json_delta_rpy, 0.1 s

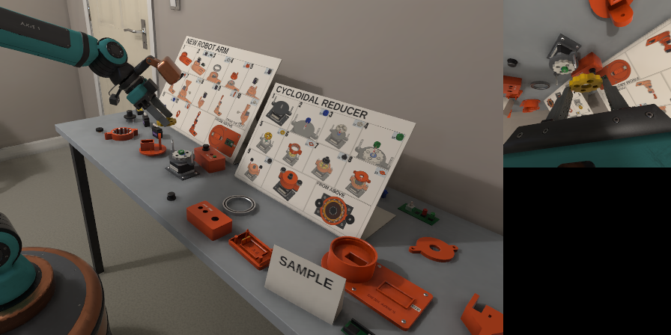R 496 -254 151, 34 -57 -75, 86 50 1, 57. Camera -304 -900 508, 81 36 -45, 43 -90 5

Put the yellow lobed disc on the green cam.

{"arm": {"position": {"x": -5.2, "y": -14.3, "z": -8.0}, "rotation": {"roll": 0.5, "pitch": 0.4, "yaw": -4.2}, "grip": 0.43}}
